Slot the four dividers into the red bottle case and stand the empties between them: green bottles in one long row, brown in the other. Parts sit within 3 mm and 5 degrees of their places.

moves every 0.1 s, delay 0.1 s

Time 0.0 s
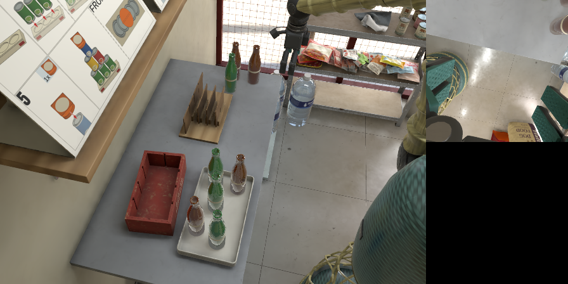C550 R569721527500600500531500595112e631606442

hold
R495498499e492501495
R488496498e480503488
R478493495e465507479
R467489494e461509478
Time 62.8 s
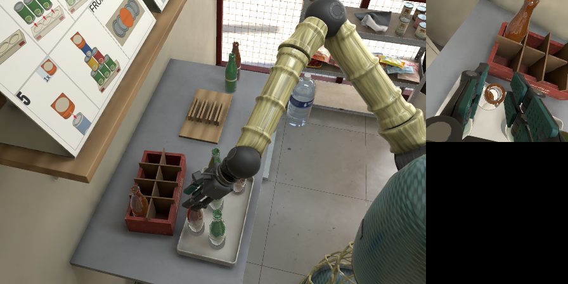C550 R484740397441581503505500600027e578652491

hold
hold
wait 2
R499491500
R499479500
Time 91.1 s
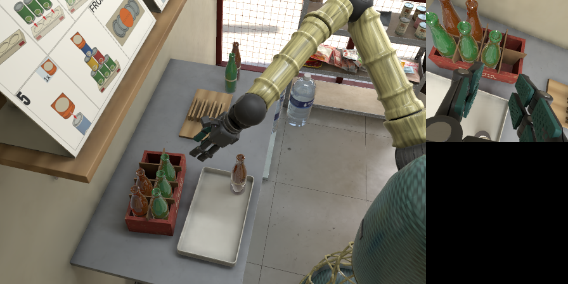C550 R495729436441580510517500599048e608654516

R550503500e530499514
R546503500e528500512
R539503501e524501510
R528502500e517500507
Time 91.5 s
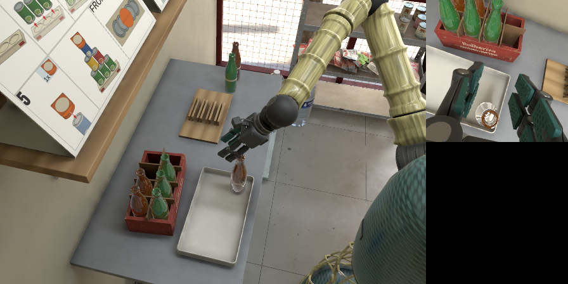C550 R515730436441580510518500598048e621654522

R518502500e510500504
R508501500e504501501
hold
R500500499
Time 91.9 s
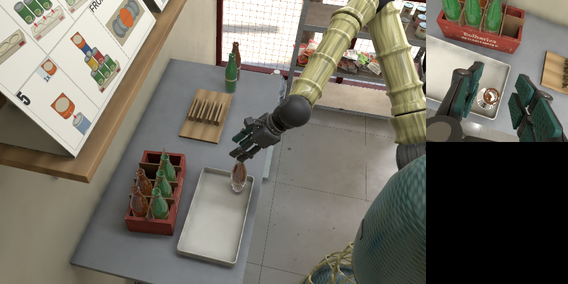C550 R520730436442581510518500598048e624654523

hold
R500501499
R500508500
R500516500
R500519499
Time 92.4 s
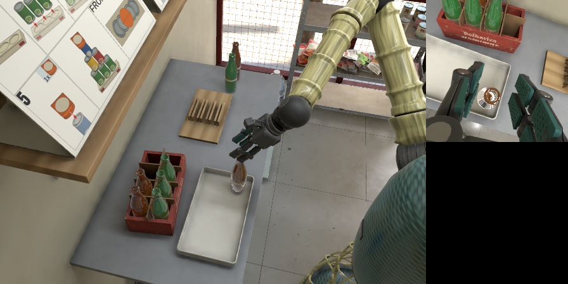C550 R520733436442581510518500598048e622655523

R500517499
R501513499
R501509500500500500460e495505502
R500505500500500500460e497504502
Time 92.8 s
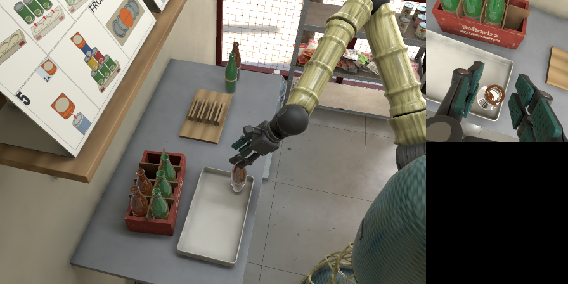C550 R520739436442581511518500598048e619656523

R499502500500500500460e498502500
R500501499500500500471
hold
hold
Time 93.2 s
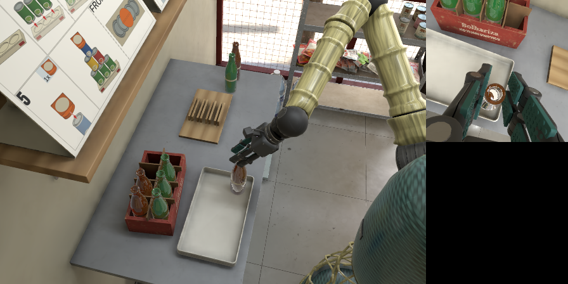C550 R520740436442581511518500598027e619657523

hold
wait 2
R500491500
R499479499
R495466498e509490495
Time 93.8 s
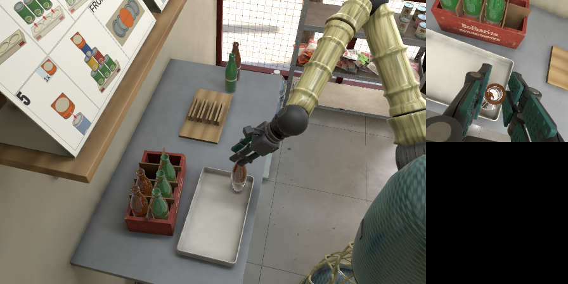C550 R520736436442581510518500598027e621655523

R489459496e506489493
R475462497e495490490
R462471500e485492488
R454477507e482497490
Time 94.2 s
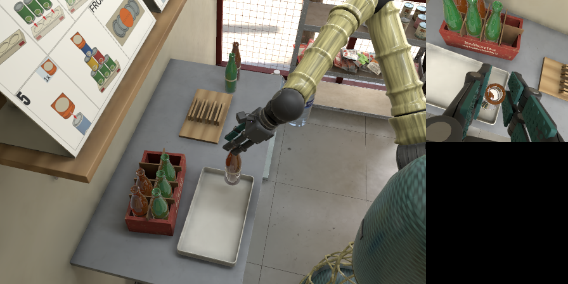C550 R509721435443581510518500598027e619651519

R454478515e485502494
R457478521e487504497
R457479524e488505498
R457482526e486506498
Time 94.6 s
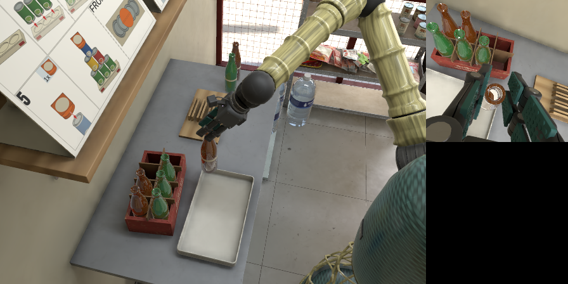C550 R490712444443581510518500598027e613652517

R456486527e483507498
R455491526e480508496
R452496522e475509493
R450499515e470508488
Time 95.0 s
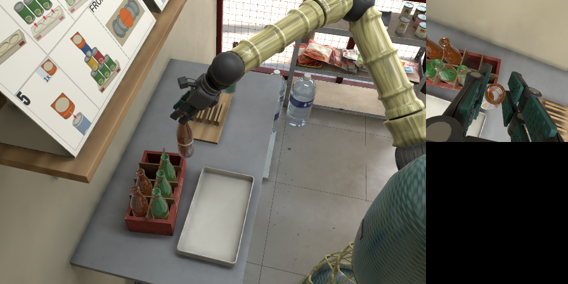C550 R470708455443581510518500598027e603656515

R450500504501499501500e466506482
R454501487e463504475
R461501471500500501500e463500470
R473502462e469497470
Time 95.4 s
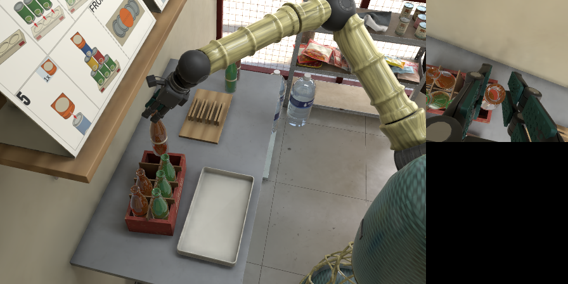C550 R449708451443581510517500599027e587658504

R484504461e476497474
R492503470
R496502480
R498501490
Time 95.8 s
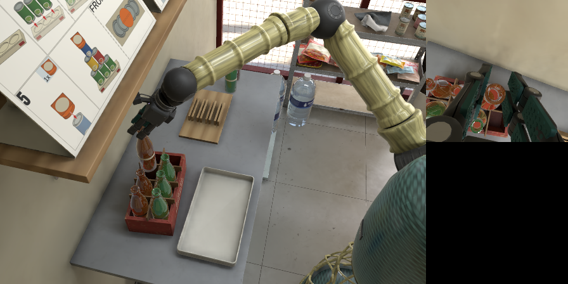C550 R444710438442581510517500598027e579656496

hold
hold
hold
R501503499
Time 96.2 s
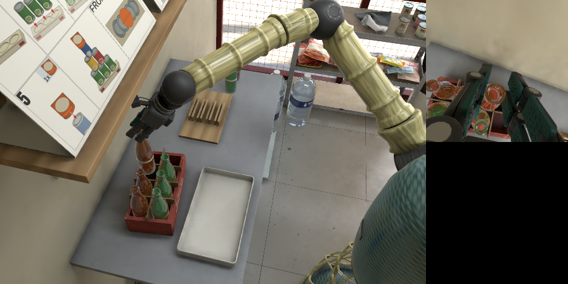C550 R444710437442581510517500599027e579656495

R501508498
R500511499
R500512500e497506503
R501517499e496508504
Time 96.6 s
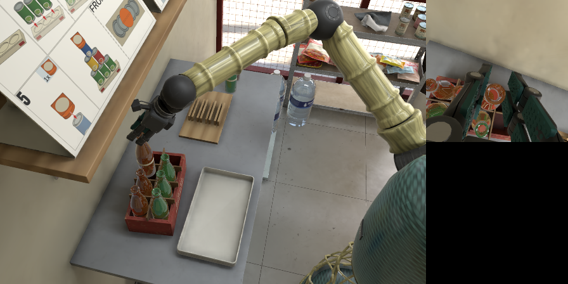C550 R444715437442581510517500599027e578657496

R501525499
R500531500
R501534499e493511503
R501533499e492512504
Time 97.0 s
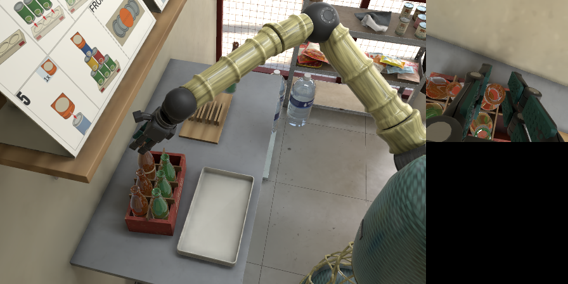C550 R444728437442581510517500599027e576661497

R501529500
R501520500
R501512499
R501504499
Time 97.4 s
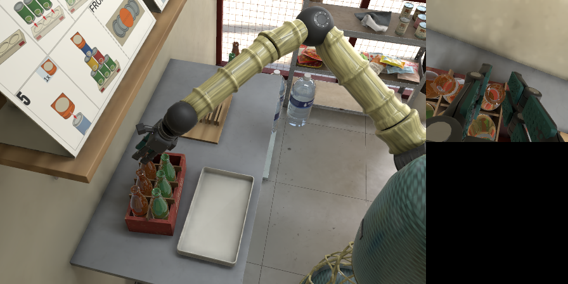C550 R444738437442581510517500599027e574664498

R501501499500500499515
R500500500
R500499500
hold
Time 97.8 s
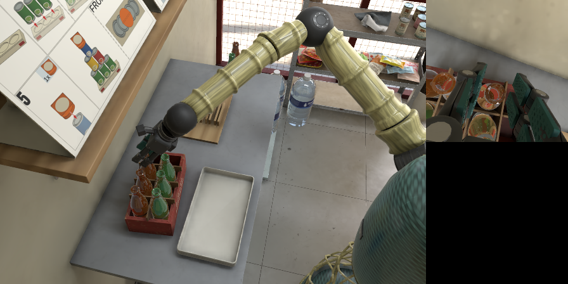C550 R444738437443581510517500599042e574664497

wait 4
R500499499
hold
hold
hold
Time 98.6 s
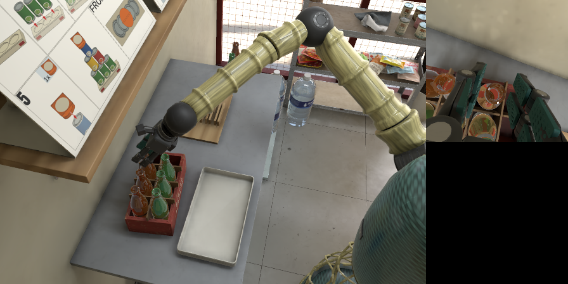C550 R444738437443581510517500599042e574664497

R500489501
R501479502e506495502
R506474508e511494506
R510478517500501500500e516493511
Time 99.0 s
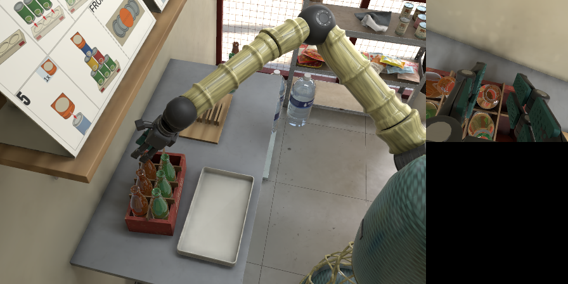C550 R445731438443581510517500599042e576662498

R517485531500503500500e523495519
R523494541500504500503e529499526
R526500546500504500500e532502530
R526501547500505500500e533502529
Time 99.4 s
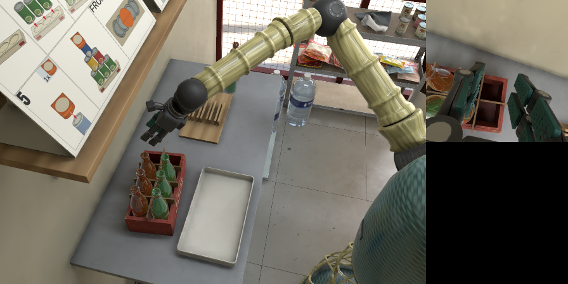C550 R454727455443581513522500598045e589661509

R526502546500505500500e533504528
R527501546501505500500e534506527
R527501547501505499500e534507526
R527502547500504499503e534508525
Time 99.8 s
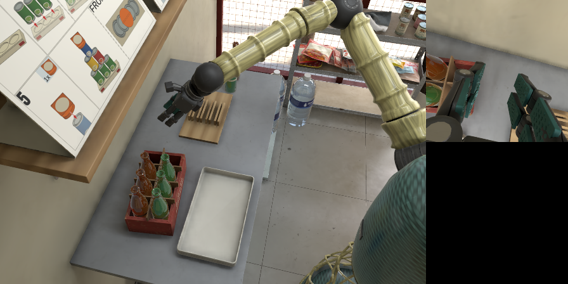C550 R466728475444581517529500596045e604664521

R526501547500504500500e535509524
R526501547500505500500e535510522
R526501546500505499500e534512521
R527501546500505499500e534513520
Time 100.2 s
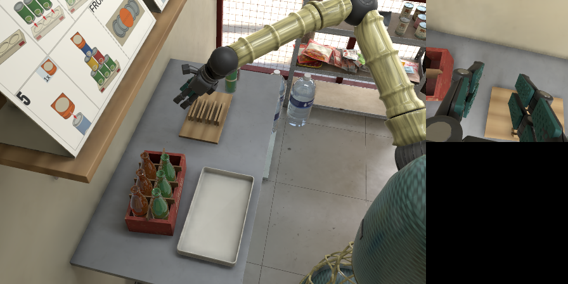C550 R478728496445581520535501594048e620669532

R527501547501505500500e534514518
R526500547501505500500e534515517
R526501546500505499500e533516516
R526501546500504499500e533517515
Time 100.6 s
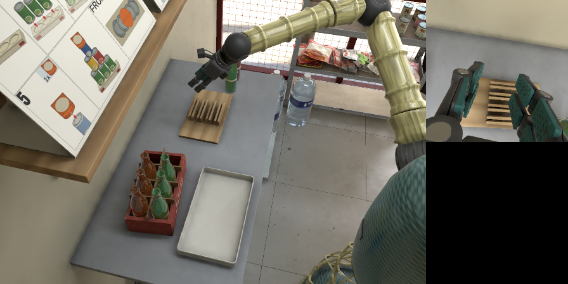C550 R490729517447581524542500591048e635676539

R527502547500505500500e533519514
R527501547501505500500e532519512
R526500546501505499500e530519511
R526500546500505499500e529520510
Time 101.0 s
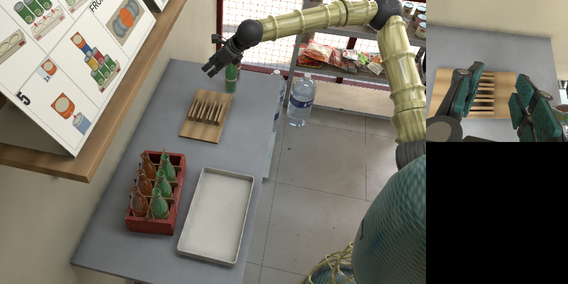C550 R502730538448581528548500588048e650684545

R527501547500505500500e529521509
R527502546501505500500e527522508
R524502542501504500500
R520502537501504500500
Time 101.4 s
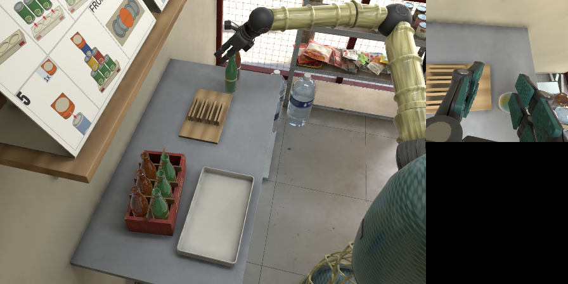C550 R514731558450581531553501585048e662694549

R515501527
R510500516500502499500
R504500507
hold
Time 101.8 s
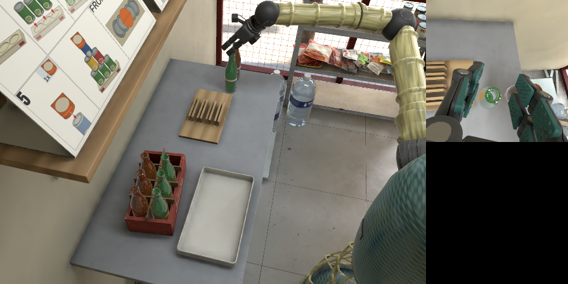C550 R518731567452581532556500583048e666698550

R500499498
hold
hold
hold
hold
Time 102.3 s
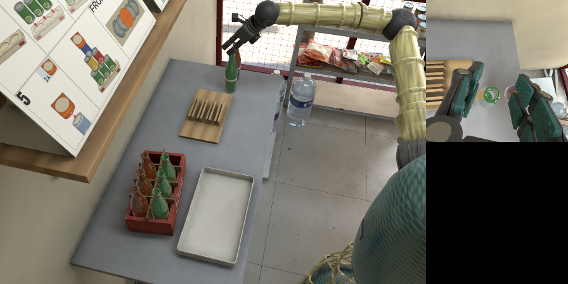C550 R519731567452581533556500583048e666697549

hold
hold
R499507499
R499515499
R500519499
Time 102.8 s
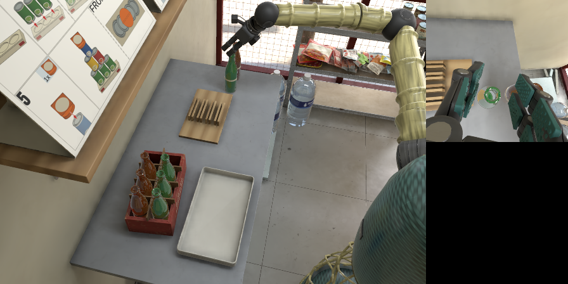C550 R518734566452581533556500583048e666698550

R500518500
R500512500
R500507499500500501460
R500504498500500501460
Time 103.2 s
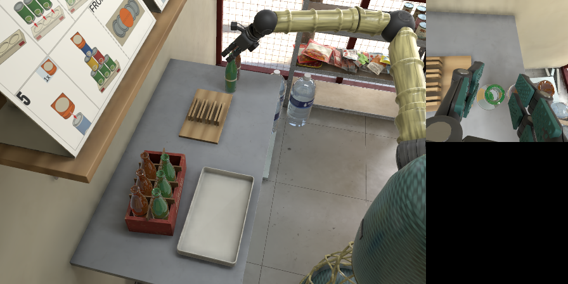C550 R518740567451581533556500583046e666700550

R500503499500500500460
R500501499500500499473
hold
hold
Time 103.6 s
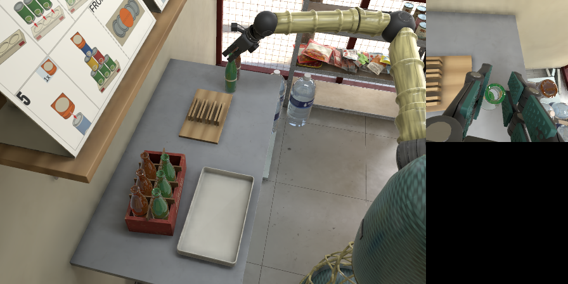C550 R518741566451581533556500583027e666700550

hold
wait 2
R500491499
R500481499
R498468495e497492498
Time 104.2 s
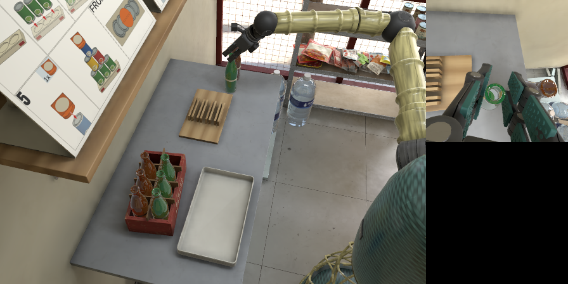C550 R518739567452581532556500583027e666699550

R495462488501499501500
R489469475501498501500
R483480463500497500500
R479487456500496500500
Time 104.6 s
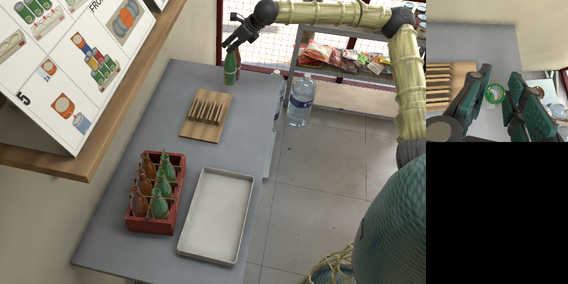C550 R515726560451581532554500584027e661691548

R477490452501495500500e478482494
R478492451501495500500
R478493452500495500500
R478493454499495500500
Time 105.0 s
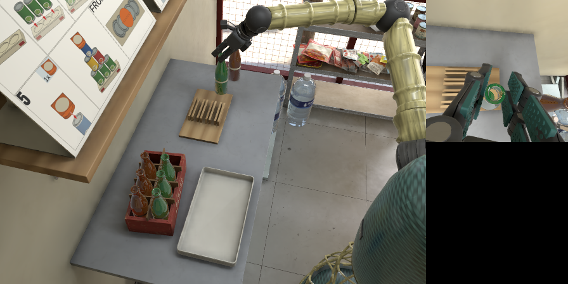C550 R505722539449581529549499587027e651682544

R478493453499495500500e473480489
R477492451500496500500e472481488
R477492451500496500500e471480486
R478492452500495500500e471480484
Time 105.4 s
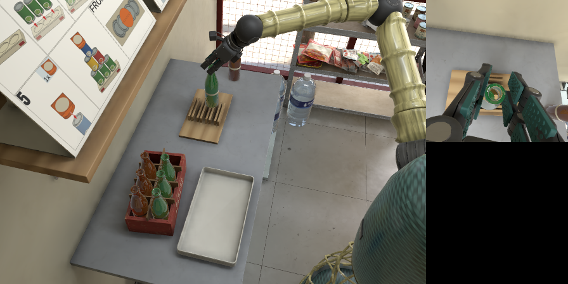C550 R495720518447581525543500590027e638673539

R478491452500495501500e471482484
R478492452500495501500e470482482
R478492452500495500500e470483481
R478492452500495500500e469484480
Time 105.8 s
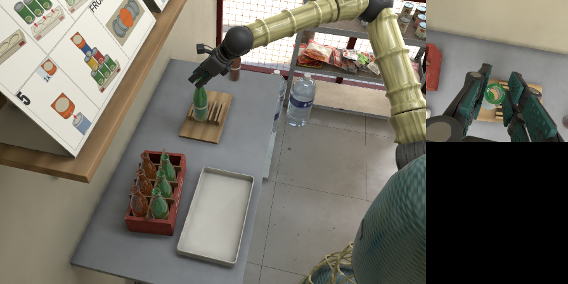C550 R485717497446581521536500593027e625665531

R478492453500495500500e469485479
R478492453500495501500e469486478
R478493452500495501500e469487477
R478492452500496500500e469488475
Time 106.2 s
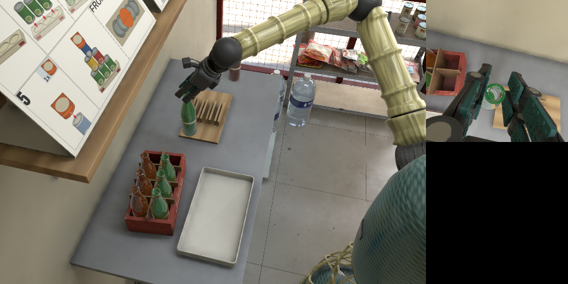C550 R474714477444581517530500596027e611658521

R478492453500496500500e470489475
R479492456500495501500e473491476
R483494462500496501500e477493479
R488495473500497500500e483496485
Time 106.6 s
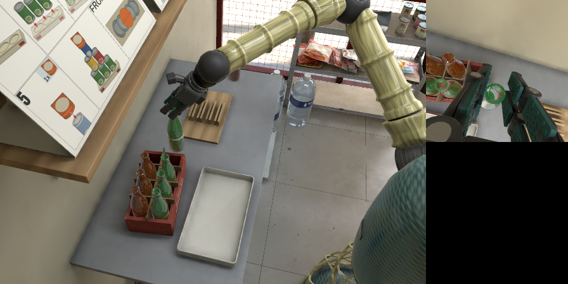C550 R465711457443581513523500597027e599654510

R493496483e490497491
R497498493
hold
hold
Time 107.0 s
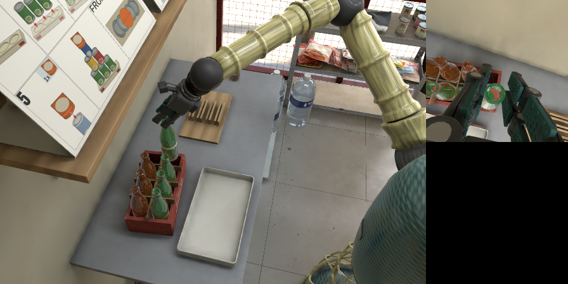C550 R462710451443581512522500598027e596653508

hold
hold
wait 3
R501503499
R501508499
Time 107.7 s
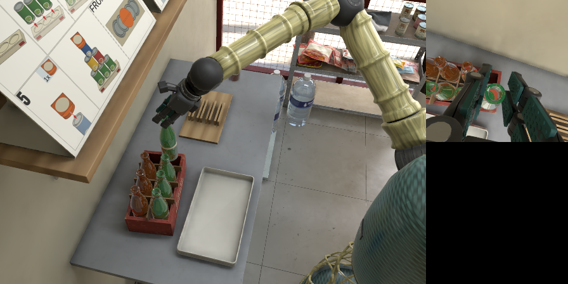C550 R462711451443581512521500598027e596654508

R500510500
R500511500
R501518499e497507503
R501526499e495509504
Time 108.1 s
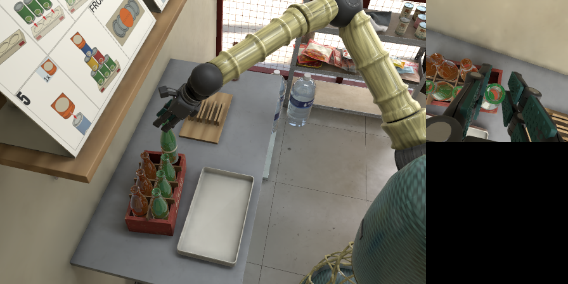C550 R462717451443581512521500598027e595655509

R500532500e494509504
R500534500e493510503
R501532499e493510503
R501526499e494508502
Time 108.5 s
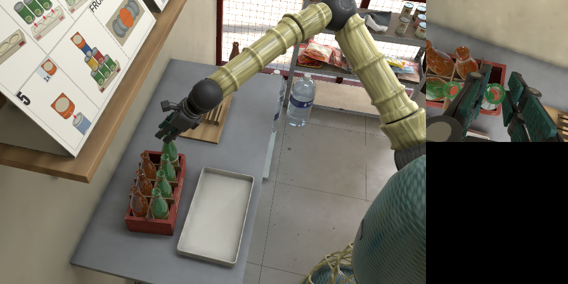C550 R462732451443581512521500598027e592660510

R501519499e495505501
R501512499e497504501
hold
R500500500500500500515
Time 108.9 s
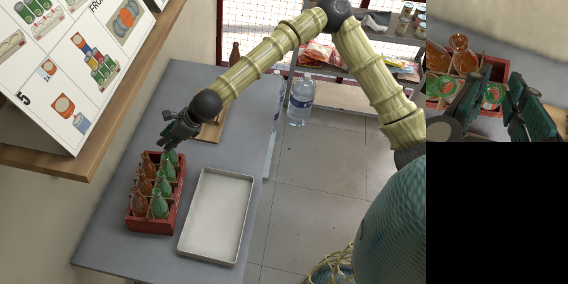C550 R462738451443581512521500598027e590662511

R500499500
R500498500
hold
hold
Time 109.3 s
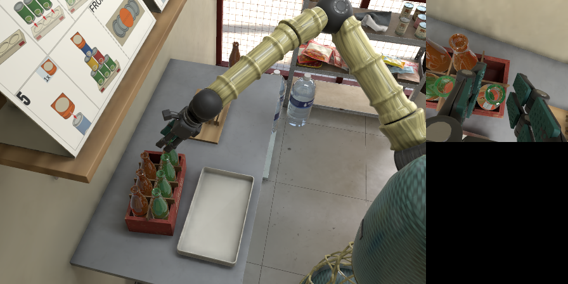C550 R462737451443581512521500598042e590661511

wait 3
R500490500
R501480502
R505475509
R509478518501502500500e518497511
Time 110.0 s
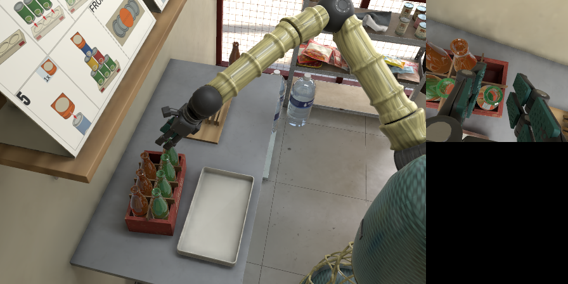C550 R462732452443581512521500598042e593659511

R515487532500503500500e524502518
R519495543500504500503e530505523
R521499548500504500500e532508525
R522501548500504500500e532510525
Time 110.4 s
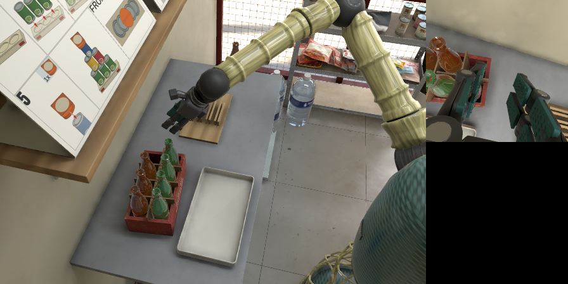C550 R469727467443581515526500597045e606661520

R522502548500505500500e532510523
R522501548501505500500e532511522
R521500548501505500500e532513521
R521501548500505499503e531514519
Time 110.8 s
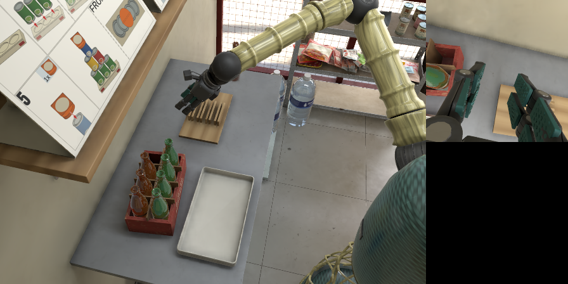C550 R479727489444581519532500595045e621666531

R522502548500505499500e531515518
R522501548500505500500e532515517
R522501548501504500500e531516516
R521501548501505500500e530517515
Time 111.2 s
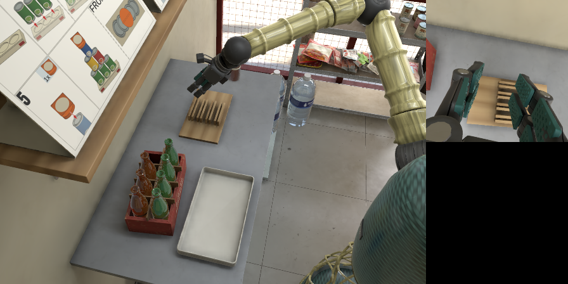C550 R489728510446581522539501592048e635674538

R521501549500505500500e529517513
R522501548500505499500e528517512
R522501548501505499500e527518511
R522500548501505500500e526518510
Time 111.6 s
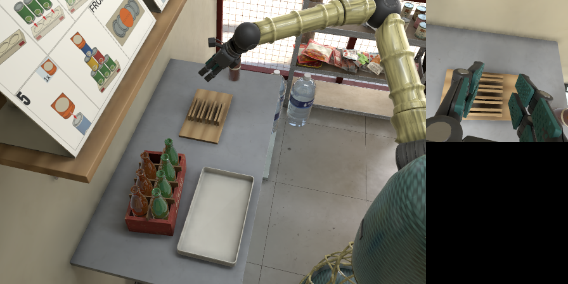C550 R499729532448581526545500589048e648682544

R522501548500505500500e525519509
R522501548500505500500e523517507
R522501548501505500500e522517506
R521500547501504500500e520519506
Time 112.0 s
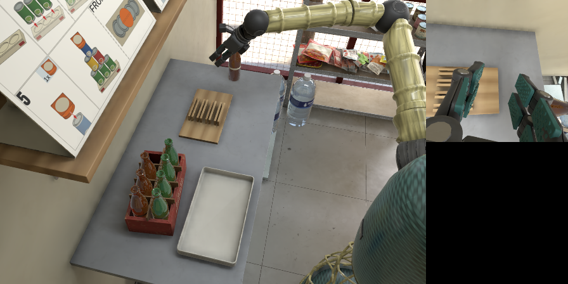C550 R509730554449581530551501586048e659690548

R521500548501505500500e518517505
R522501547500505499500e516518505
R520502543500504499500e514515504
R517503538501504500500
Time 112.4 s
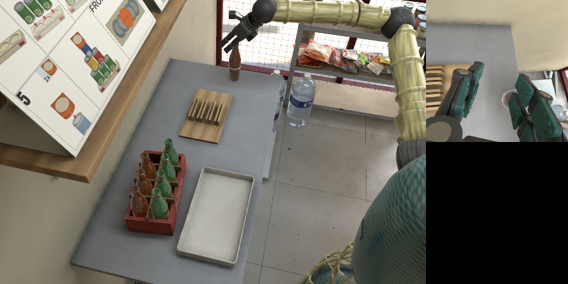C550 R518730575452581533557501582048e666698550

R512501527501503500500
R508500517501502500500
R503498507
hold
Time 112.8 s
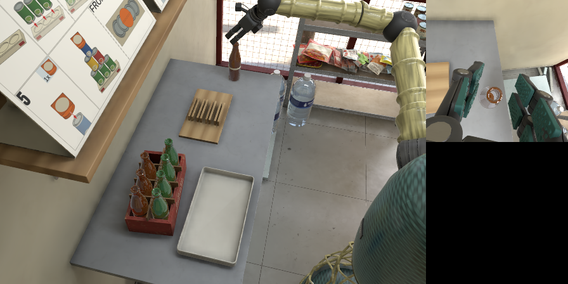C550 R523732586453581535560500580048e669700550

hold
hold
hold
R500499498
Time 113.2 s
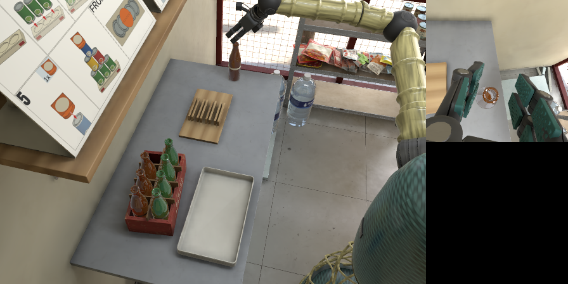C550 R523731586453581535560500580048e669700550

R500499498
R500500498
hold
hold
